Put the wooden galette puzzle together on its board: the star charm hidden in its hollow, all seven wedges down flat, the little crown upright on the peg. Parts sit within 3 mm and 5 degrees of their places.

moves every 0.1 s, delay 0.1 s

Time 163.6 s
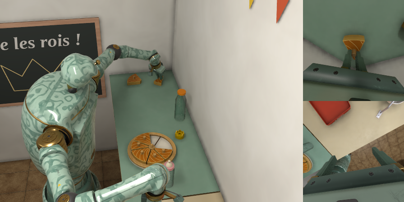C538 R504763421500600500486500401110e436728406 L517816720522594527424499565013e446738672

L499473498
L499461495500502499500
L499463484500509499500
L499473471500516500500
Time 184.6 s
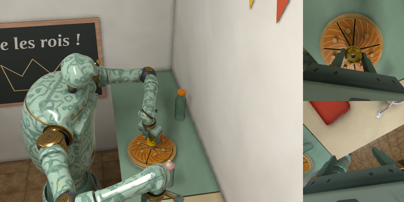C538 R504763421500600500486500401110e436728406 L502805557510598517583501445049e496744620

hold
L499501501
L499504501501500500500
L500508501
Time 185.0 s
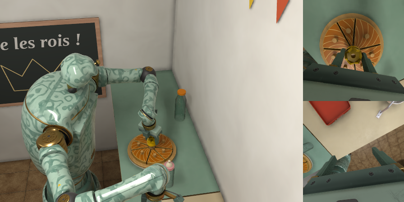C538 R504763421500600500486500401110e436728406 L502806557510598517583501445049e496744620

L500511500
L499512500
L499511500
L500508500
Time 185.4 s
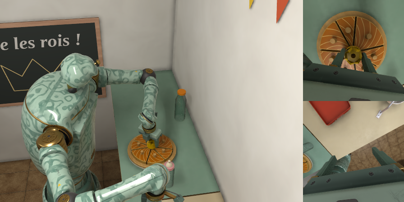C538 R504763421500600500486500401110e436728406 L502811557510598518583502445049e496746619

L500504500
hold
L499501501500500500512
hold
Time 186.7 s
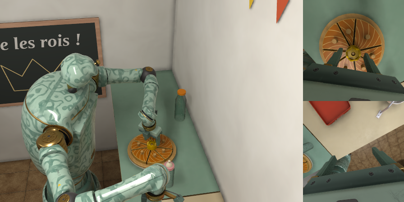C538 R504763421500600500486500401110e436728406 L502804558510598517583502445080e496744620

L499465528500500500515
L500467541e483480541
L501469550e476482546
L501472548501500500500
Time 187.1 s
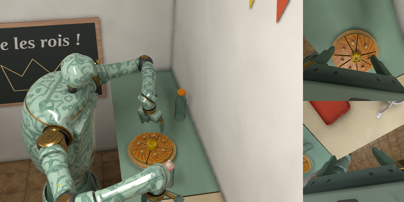C538 R504763421500600500486501401110e436728406 L502789572510598517583501444110e492733632

L500477540
L499485526
L500493514
L500497506
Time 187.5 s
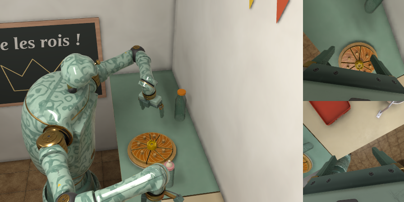C538 R504763421500600500486500401110e436729406 L502780587510598517583501444110e481727648

hold
hold
L500500500
hold
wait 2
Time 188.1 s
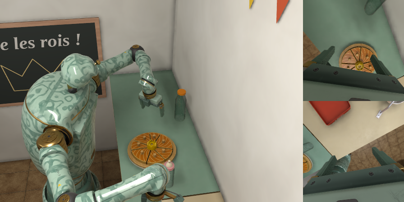C538 R504763421500600500486500401110e436729406 L503780588510598517583501444110e481727649

L500500499
hold
hold
hold
hold
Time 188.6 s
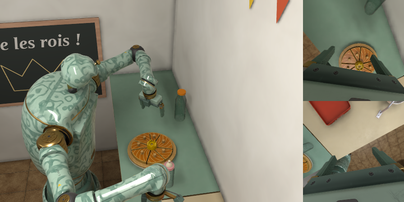C538 R504763421500600500486500401110e436729406 L503780587510598517583501444110e481727648

hold
hold
hold
hold
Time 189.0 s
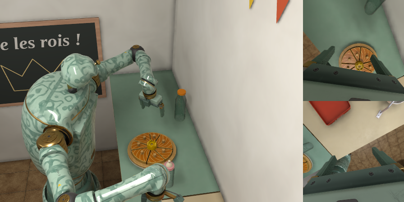C538 R504763421500600500486500401110e436729406 L503780587510598517583501444110e481727648

hold
hold
hold
hold
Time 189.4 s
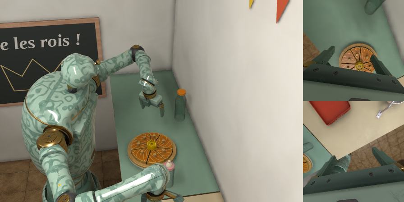C538 R504763421500600500486500401110e436729406 L503780587510598517583501444110e481727648

done
